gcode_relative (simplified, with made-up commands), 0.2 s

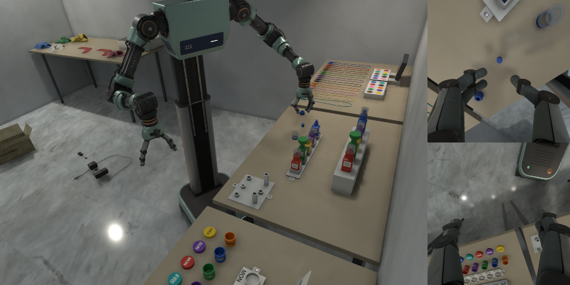R 410 -386 222, 0 0 -100, -21 98 0, 126, tips 0 -75 146, 12 74 147, -12 74 147. L 312 490 101, 0 3 -100, -26 -96 -3, 40, tips 0 29 146, 12 -28 147, -12 -28 147. Base. Camera 1404 -583 897, -76 35 -55, 47 88 -9

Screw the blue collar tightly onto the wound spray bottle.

T1 G91 G1 X-0.1 Y0.4 Z0.2
T2 G91 G1 X-29.6 Y27.9 Z-11.1 A0.5 B-0.2 C8.1 S40.8
